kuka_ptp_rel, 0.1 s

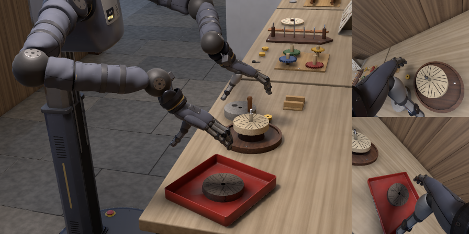R joints 29 79 -46 107 60 -42 25, 502 -407 151, 0 0 -100, 99 15 0, 96, tips 15 -29 113, 21 122 114, 4 123 115, -13 123 111, -29 119 91. L joints 69 3 -89 77 33 -92 101, 578 -45 138, 0 0 -100, -91 -41 0, 96, tips 15 30 113, 21 -124 113, 4 -124 114, -13 -124 110, -30 -120 89. Torso joints 831. Camera 788 -1635 859, -25 86 -44, 97 24 -6

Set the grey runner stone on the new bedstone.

R: PTP_REL {A1 -0.08, A2 0.00, A3 -0.04, A4 -0.14, A5 0.07, A6 0.19, A7 -0.11}
L: PTP_REL {A1 -0.66, A2 3.86, A3 -0.36, A4 4.35, A5 -0.61, A6 -0.16, A7 0.68}
L: GRIP(95.7)
